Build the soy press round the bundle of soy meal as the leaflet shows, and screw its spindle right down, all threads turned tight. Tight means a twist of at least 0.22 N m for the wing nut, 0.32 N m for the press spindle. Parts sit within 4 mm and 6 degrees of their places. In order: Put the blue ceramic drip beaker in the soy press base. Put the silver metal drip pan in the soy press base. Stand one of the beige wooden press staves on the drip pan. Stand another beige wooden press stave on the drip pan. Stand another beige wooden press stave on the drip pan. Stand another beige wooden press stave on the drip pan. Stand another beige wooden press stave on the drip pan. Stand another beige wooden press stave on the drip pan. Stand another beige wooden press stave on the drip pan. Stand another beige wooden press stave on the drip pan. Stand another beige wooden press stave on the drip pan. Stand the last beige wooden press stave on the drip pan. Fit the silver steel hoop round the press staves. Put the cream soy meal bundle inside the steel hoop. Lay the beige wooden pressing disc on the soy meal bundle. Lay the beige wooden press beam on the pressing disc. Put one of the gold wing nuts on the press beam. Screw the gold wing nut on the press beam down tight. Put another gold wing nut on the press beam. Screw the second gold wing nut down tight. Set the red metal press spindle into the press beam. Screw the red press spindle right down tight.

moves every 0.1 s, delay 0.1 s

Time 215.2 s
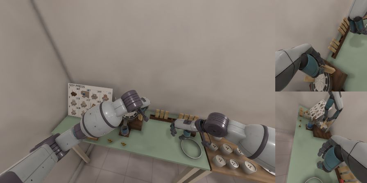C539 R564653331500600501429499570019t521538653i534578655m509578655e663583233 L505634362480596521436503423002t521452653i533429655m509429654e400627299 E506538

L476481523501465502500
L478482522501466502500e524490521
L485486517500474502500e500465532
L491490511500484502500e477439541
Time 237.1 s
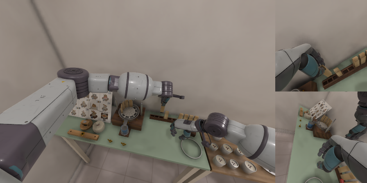C539 R564654331500600501429499570019t521538653i534578655m509578655e663583233 L550635386501600503476503403002t521453653i533430654m509430654e429559342 E506538

L472441496499506501500e466466495
L464446495499508501500e457469490
L453455494500511500500e445474484
L443469492499512500500e436483478
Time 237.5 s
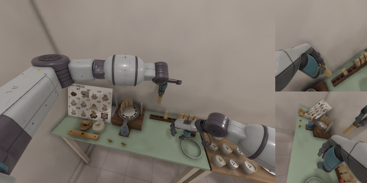C539 R564654331500600501429499570019t521538653i534578655m509578655e663583233 L541613385501600503469503405002t521453653i533430654m509430654e415545340 E506538

L436483492499513500500e431493472
L434491492499515500500e431498466
L433500491499515500500e433502461
L433502491499515500500e436502457
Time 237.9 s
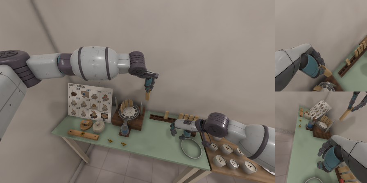C539 R564653331500600501429499570019t521538653i534578655m509578655e663583233 L514601381501600503450503414002t521453653i533430654m509430654e387540329 E506538

L434507491499514500500e441504454
L436514491499514500500e448508454
L443526493499513500500e456511458
L452540494499510500500e468515467
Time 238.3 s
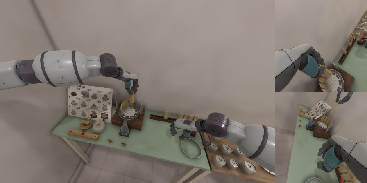C539 R564654332500600501429499570019t521538653i534578655m509578655e663583234 L487603377502600503433503426002t521453653i533430654m509430654e363543311 E506538

L470547498499506500500e483518481
L487545501e495517493
L497544502e502516501
L498544502e503516503
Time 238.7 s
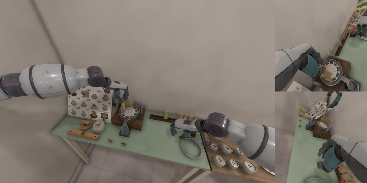C539 R564653331500600501429499570019t521538653i534578655m509578655e664583233 L473621376503600502426503433002t521453653i533430654m509430654e354549301 E506538

L498535502
L498525502
L499513501
L500505500
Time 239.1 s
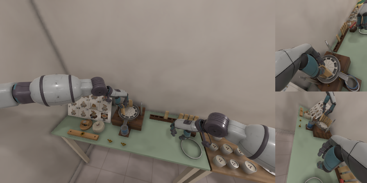C539 R564653331500600501429499570019t521538653i534578655m509578655e663583233 L472636376502600502426503433002t521453653i533430654m509430654e355555302 E506538

hold
hold
hold
hold
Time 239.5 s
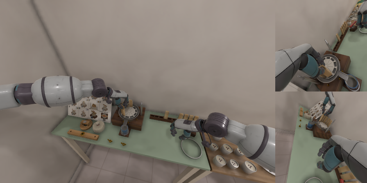C539 R564653331500600501429499570019t521538653i534578655m509578655e663583233 L472637376502600502426503433002t521453653i533430654m509430654e355555302 E506538

hold
L499500500
L498500502501501499500
L498501502
L498503501
L499505500
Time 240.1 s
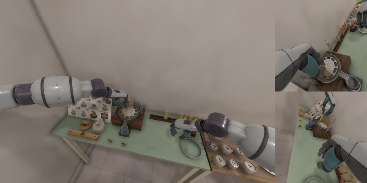C539 R564653331500600501429499570019t521538653i534578655m509578655e663583233 L472637377503600503425504434002t521453653i533430654m509430654e355556302 E506538

L500505500
L500505500
L500505500
L500505500
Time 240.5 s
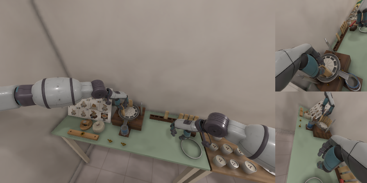C539 R564653331500600501429499570019t521538653i534578655m509578655e663583233 L471639377503600502425504434002t521453653i533430654m509430654e355556301 E506538

L500505500
L500505500
L500505500
L500505500
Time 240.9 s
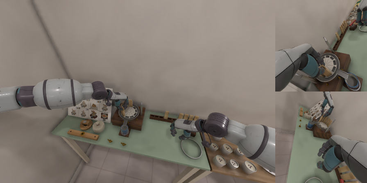C539 R564653331500600501429499570019t521538653i534578655m509578655e663583233 L472641377503600502425504434002t521453653i533430654m509430654e355558302 E506538

L500505500
L500505500
L500505500
L500504500
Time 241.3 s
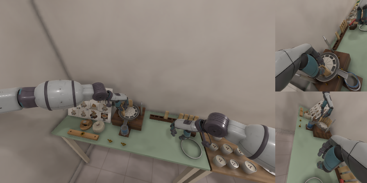C539 R564653331500600501429499570019t521538653i534578655m509578655e663583233 L472644377503600502425504434002t521453653i533430654m509430654e355559302 E506538

hold
hold
Re501494503
Re502488506
Re503485507
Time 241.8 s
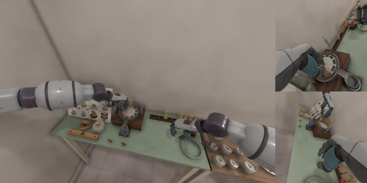C539 R564654331500600501429499570019t521538653i534578655m509578655e663582234 L472644377503600503425504434002t521453653i533430654m509430654e356559302 E506538

Re503486507
Re502487507
Re502487506
Re502487505
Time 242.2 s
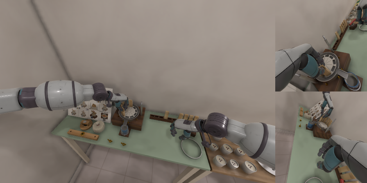C539 R564653331500600501429499570019t521538653i534578655m509578655e665576236 L472644377503600503425504434002t521453653i533430654m509430654e356559302 E506538

Re502487506
Re501487507
Re501488506
Re501488506
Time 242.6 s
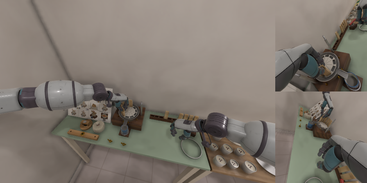C539 R564653331500600501429499570019t521538653i534578655m509578655e665571239 L472644377503600503425504434002t521453653i533430654m509430654e356559302 E506538

Re500488507
Re500488507
Re500488506
Re500489507
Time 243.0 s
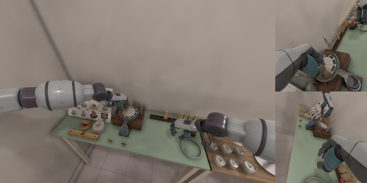C539 R564654331500600501429499570019t521538653i534578655m509578655e666566242 L472644377503600503425504434002t521453653i533430654m509430654e356559302 E506538

Re500488507
Re500488507
Re499488507
Re499488507
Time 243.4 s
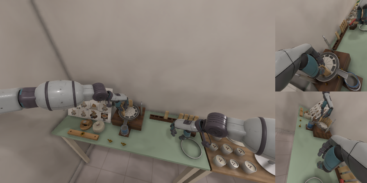C539 R564653331500600501429499570019t521538653i534578655m509578655e666561244 L472644377503600503425504434002t521453653i533430654m508430654e356559302 E506538

Re499488507
Re499489506
hold
hold
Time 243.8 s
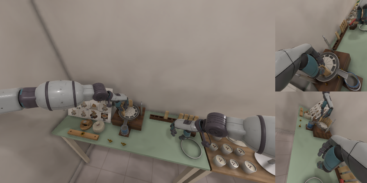C539 R564654331500600501429499570019t521538653i534578655m509578655e666556247 L472644377503600503425504434002t521453653i533430654m508430654e356559302 E506538

hold
hold
L500500500
hold
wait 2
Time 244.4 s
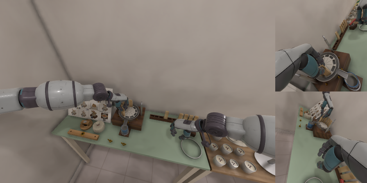C539 R564654331500600501429499570019t521538653i534578655m509578655e666556247 L472644377503600502425504434002t521453653i533430654m508430654e356559302 E506538

hold
Lt501491497i499506498m500505498
Lt500499500i500501500m500501500
Lt500501500i500499500m500499500
hold
Lt500500499i500499500m500499500
Lt500501500i500499500m500499500
Lt500505500i500494500m500495500
Lt500507500i500493500m500493500
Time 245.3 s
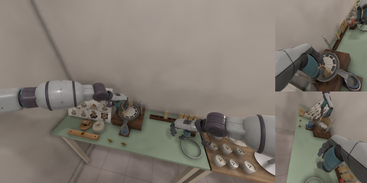C539 R564654331500600501429499570019t521538653i534578655m509578655e666556247 L472644377503600503425504434008t521456653i534428655m509428654e356559302 E506538

Li500495500m500495500
Lt501502500m500498500
R502496501500501499500t500498500i500502500m500502500 L500497500
R504489504501502499500 L500490500
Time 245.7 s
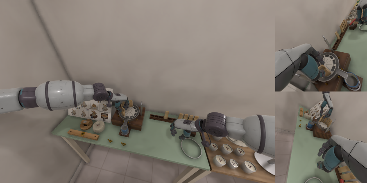C539 R564654331500600501429499570019t521538653i534578655m509578655e666556247 L472644377503600503425504434019t521462653i534422655m509422654e356559302 E506538

R511484512504508496500t500498500 L493483498500499500500
R522483523507516491500i500501500 L482481495499497500500
R530485531510522487500 L467488492499494501500
R534490537511526484500 L453502489499492501500
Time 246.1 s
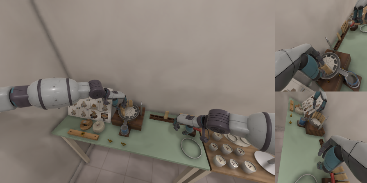C539 R571647339509599507441500581023t521536653i534580655m509580655e666555245 L466637376503600502427504431019t522461653i534422655m509422654e353557299 E506538

R535495541510527483500e491507527 L444515487498491501500e473497461
R535498542508527481500e486507538 L443520486498491501500e475496461
R536499544506527480500e481509546 L447524488498491501500
R536504543504527480500e475511552 L451529489499492501500
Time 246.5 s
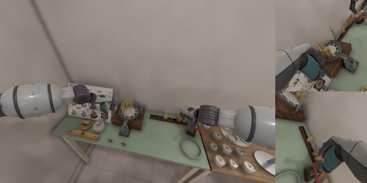C539 R588645355536593510476499597023t521536653i534580655m509580655e663558255 L444643371501600501437501422019t522461653i534422655m509422654e342555284 E506538

R536509543503526479500e470513556 L462529491499494502500
R534514541501525479500e466514556 L478523495499497501500
R527518533499520483500 L491516498
R516518521499511490500 L498507500500499500500
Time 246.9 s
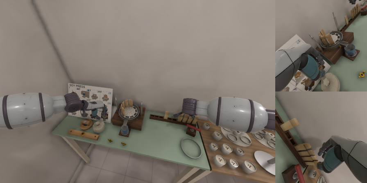C539 R602648370558581496509498600024t521536653i534580655m509580655e652563276 L431653367500600499443499418019t522461653i534422655m509422654e337556274 E506538

R507514508500505495500
R503507501
hold
hold
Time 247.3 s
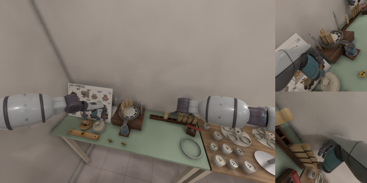C539 R607653375564576488521497598024t521536653i534580655m509580655e645567284 L430655367500600499443500418019t522461653i534422655m509422654e337557274 E506538

R499501500
hold
hold
hold
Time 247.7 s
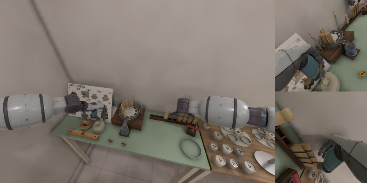C539 R606653375564576489520497598024t521536653i534580655m509580655e646567283 L430655367500600499443499418019t522461653i534422655m509422654e337557274 E506538

R499507500500500499500
R499515500501500499500t500501500i500497500m500498500
R499520500t500505500i500494500m500495500
R500518500i500494500m500495500e496506503
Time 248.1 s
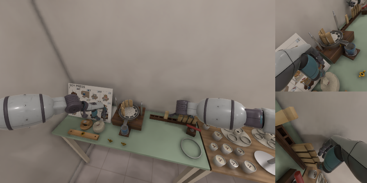C539 R606657375565575489520497598022t521536653i534579655m509579655e645569284 L430655367500600499443499418019t522461653i534422655m509422654e337557274 E506538

R500511500t500504500i500494500m500495500
Rt500504500i500494500m500495500
Rt500504500i500494500m500495500
Rt500504500i500493499m500495500
